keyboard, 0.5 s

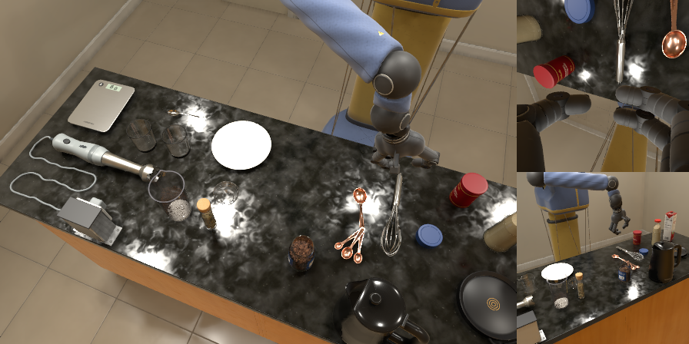R 362 850 523, 43 90 11, -86 36 37, 28, tips 0 -26 159, 15 24 160, -15 24 160. Camera 1032, -3 86 51, 100 4 0

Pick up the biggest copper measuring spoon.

> a26 r8 s10 k2 q6 j7 x1
